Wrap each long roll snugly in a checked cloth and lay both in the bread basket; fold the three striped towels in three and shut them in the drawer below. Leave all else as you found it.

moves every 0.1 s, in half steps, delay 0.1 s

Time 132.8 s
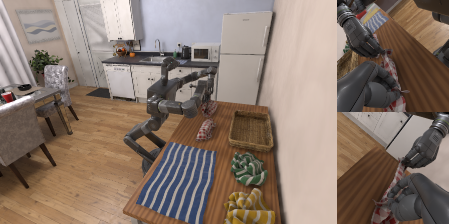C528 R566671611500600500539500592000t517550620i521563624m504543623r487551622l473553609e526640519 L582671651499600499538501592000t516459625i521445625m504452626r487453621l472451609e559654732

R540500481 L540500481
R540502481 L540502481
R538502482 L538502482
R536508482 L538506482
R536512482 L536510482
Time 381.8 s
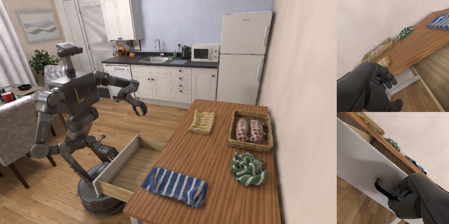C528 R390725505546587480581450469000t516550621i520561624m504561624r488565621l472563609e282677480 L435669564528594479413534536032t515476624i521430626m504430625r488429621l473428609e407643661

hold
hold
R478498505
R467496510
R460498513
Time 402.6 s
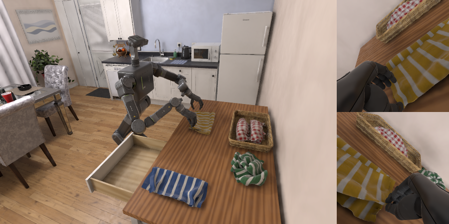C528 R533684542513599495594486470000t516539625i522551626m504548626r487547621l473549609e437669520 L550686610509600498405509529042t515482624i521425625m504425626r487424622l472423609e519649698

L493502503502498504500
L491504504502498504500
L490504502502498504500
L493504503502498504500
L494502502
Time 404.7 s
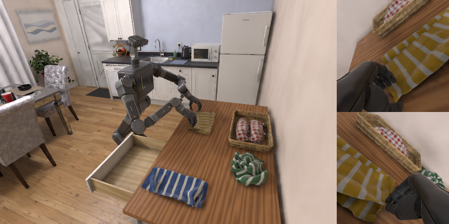C528 R533684542513599495594486470000t516539625i522551626m504548626r487547621l473549609e437669520 L547692611505600499404505527041t515481624i521425625m504425626r487424622l472422609e517651698

L496526502
L498520501
L498514501
L497506499e503496501
hold
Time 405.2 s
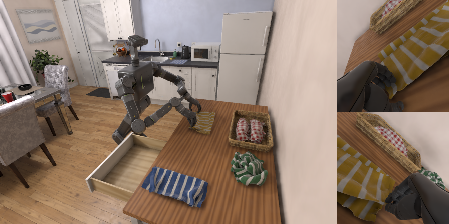C528 R533684542513599495594486470000t516539625i522551626m504548626r487547621l473549609e437668520 L546696611505600499404505527041t515481624i521425625m504425625r487424622l472422609e516652698

L498506501501500502500
Lt500501500
hold
hold
L498506501t500496500i500504500m500505500r500505500l500506500
L500506500
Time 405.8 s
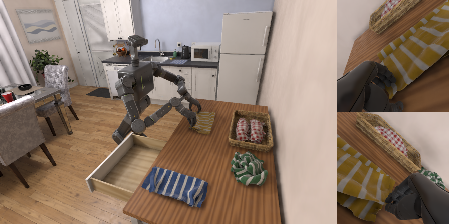C528 R533684542513599495594486470000t516539625i522551626m504548626r487547621l473549609e437669520 L546696611504600499404504527041t515481624i521425625m504426625r487425622l472424609e517652698

Li500504500m500505500r500505500l500506500
L503506501t501495500i500504500m500505500r500505500l500505500
L503506501i500504500m500505500r500505500l500505500
L503506501t501495500i500504500m500505500r500505500l500505500
L503506501t500495500i500504500m500505500r500505500l500505500
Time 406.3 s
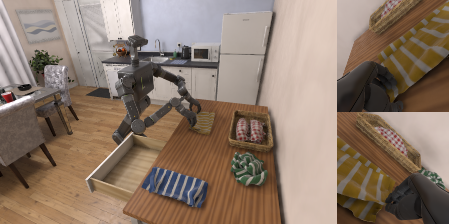C528 R533684542513599495594486470000t516539625i522551626m504548626r487547621l473549609e437669520 L547696611504600499404504527032t515479624i521432625m504433625r487434622l472433609e517652698

R500498500 L503506501t500494500i500504500m500505500r500505500l500505500
L503506501t500494500i500504500m500505500r500505500l500505500
L503506501t500493500i500504500m500505500r500505500l500505500
L504506500t501493499i500504500m500505500r500505500l500505500
Lt501492499i500504500m500505500r500505500l501505500
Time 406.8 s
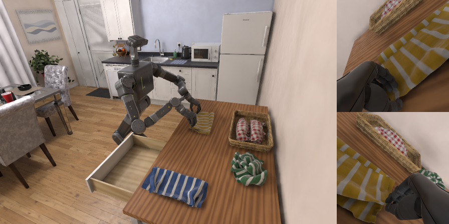C528 R533684542513599495594486470000t516539625i522551626m504548626r487547621l473549609e437668520 L548696611504600499404504527020t515474625i521438625m504440625r487441622l472441609e517652698

L503506501t500493499i500504500m500505500r500505500l501505500
Lt500495500i500504500m500504500r500505500l500505500
L500504500t500496500i500504500m500504500r500505500l500505500
Lt500495500i500504500m500504500r500505500l500505500
L501506502t500494500i500504500m500504500r500506500l500504500
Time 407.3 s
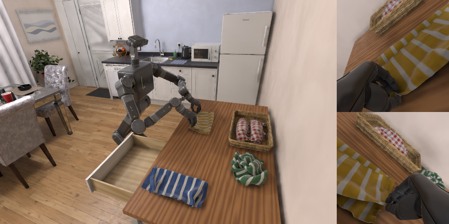C528 R533684542513599495594486470000t516539625i522551626m504548626r487547621l473549609e437668520 L549696610505600499404505527007t515467624i521444625m504446625r487449622l472449609e517652697

Lt500494500i500504500m500504500
L501506502t500493499i500505500m500505500
Lt500497499i500506499m500505500
L501506502i500506499m500505500
L501506502t501492498i500503499m501501499
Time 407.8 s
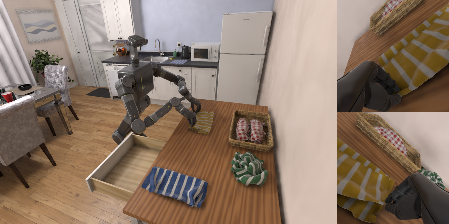C528 R533684542513599495594486470000t516539625i522551626m504548626r487547621l473549609e437668520 L550696610505600499404505527002t515467625i521450625m503450626r487454622l472451609e518652697

Lt501484496i500505498m501502498
Lt502478493i499508497m501504498
Lt502476492i499508497m500505498
hold
Li499509496
hold
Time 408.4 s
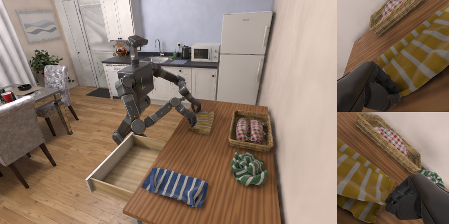C528 R533684542513599495594486470000t516539625i522551626m504548626r487547621l473549609e437668520 L549696610504600499404504527000t514464625i521450625m504451625r487454622l472451609e518652697

L501500502499500498500
L504490500498500496500
L508478499498502494500
L511462495499502492500
L509456496498504490500
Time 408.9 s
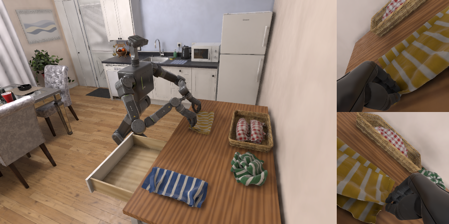C528 R533684542513599495594486470000t516539625i522551626m504548626r487547621l473549609e437669520 L551694610507600498404507528000t514463625i521449626m504451625r487454622l472451609e518651697

L508458494496504491500
L507466497497502493500
L506472498498502494500
L504480498
hold
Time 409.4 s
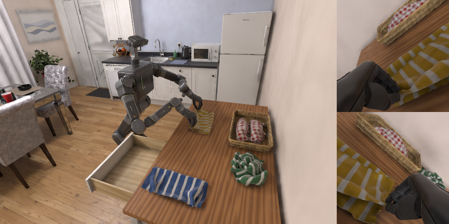C528 R533684542513599495594486470000t516539625i522551626m504548626r487547621l473549609e437668520 L553685609513599496406514530000t514463625i521449626m504451625r487454622l472451609e519648698

hold
hold
R507486495504500498500 L514486496496502500500
R518474490508502494500 L532474488492504501500
R529460486512504493500 L548458484487508501500e514474503
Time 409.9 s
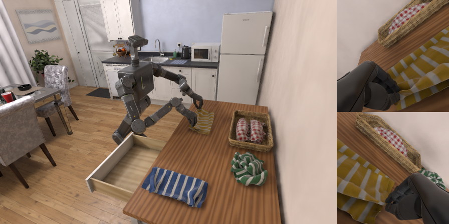C528 R535682541515599498594485469000t516539625i522551626m504548626r487547621l473549609e439668519 L557682608513599493406514531000t514463625i521449626m504451625r487454622l472451609e520647698

R531452487514504492500 L553450482486510502500
R532442484513504490500 L554440484483510501500
R530438485513504490500 L548436484484508503500
R529434486510504493500 L540432487486506502500
R527430486507502495500 L534428488492504501500
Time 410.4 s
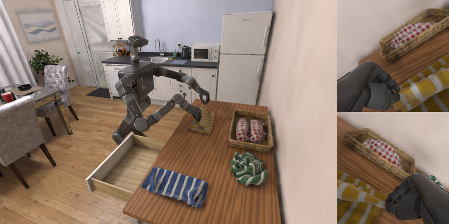C528 R544668538521597508592483464000t516539625i522551626m504548626r487547621l473549609e446664519 L569669603510597480408517536000t514463625i521449626m504451625r487454622l472451609e523641698

R526424489503500497500 L528426488496502500500
R524420490 L523420488
R518418492 L517418493e520458481
R509418496 L509416496
R496418502 L498418501
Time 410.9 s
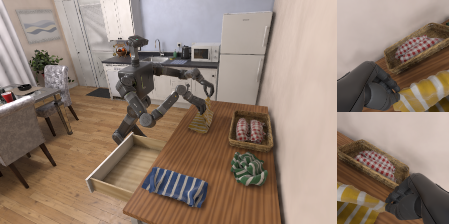C528 R549649536523597510591482464000t516539625i522551626m504548626r487547621l473549609e456654518 L575649601510597478408517536000t514463625i521449626m504451625r487454622l472451609e528632694

R486420504 L486420504
R475420508 L475420508
R468420512 L469420513
R463422516 L463422516
R461424516e519456490 L461424516
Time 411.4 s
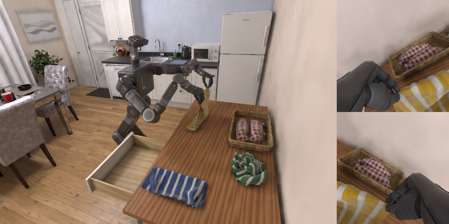C528 R544630538523597509591482464000t516539625i522551626m504548626r487547621l473549609e463645517 L570630603510597477409518536000t514463625i521449626m504451625r487454622l472451609e530623693

R461426516e515450485 L459426515e505458502
R459428515e505440472 L459428515
R456428514e501428467 L457430516
R454432515e492428462 L455434517
R455438517e490426465 L455438517
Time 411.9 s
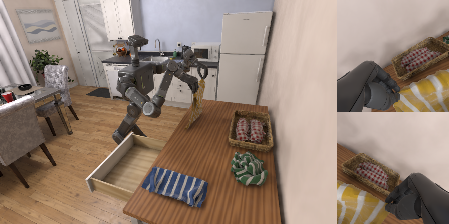C528 R534613542523597509591482464000t516539625i522551626m504548626r487547621l473549609e464630510 L560613607510597477409518536000t514463625i521449626m504451625r487454622l472451609e531614693

R457446516e484430468 L457444516
R464456513e485440474 L464456513
R472466512e484454478 L472466510
R483482507e491472489 L483482505
R493490503
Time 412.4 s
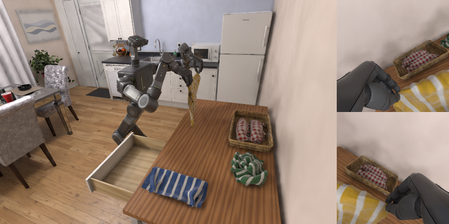C528 R526603545523597509591482464000t516539625i522551626m504548626r487547621l473549609e460616504 L552603610510597477409518536000t514463625i521449626m504451625r487454622l472451609e532608693

hold
hold
hold
B499500500
B492498500
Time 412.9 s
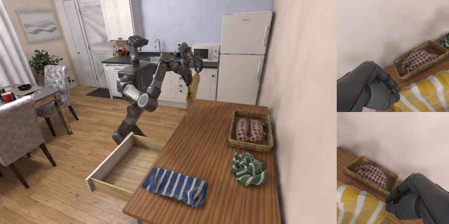C528 R526603545523597509591482464000t516539625i522551626m504548626r487547621l473549609e460616504 L552603610510597478409517536000t514463625i521449626m504451625r487454622l472451609e532608693

B481496500
B468494501
B458492501
B449490501
L494496501 B442489500
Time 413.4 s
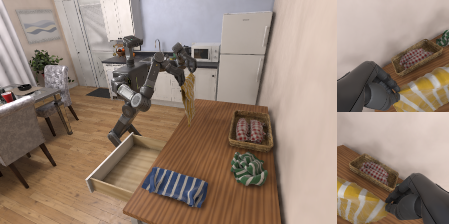C528 R508603549523597509591482464000t516539625i522551626m504548626r487547621l473549609e442616507 L534603614510597477408518536000t514463625i521449626m504451625r487454622l472451609e513608697

B438489501
B438489501
B438488501
B441488501
B446490501
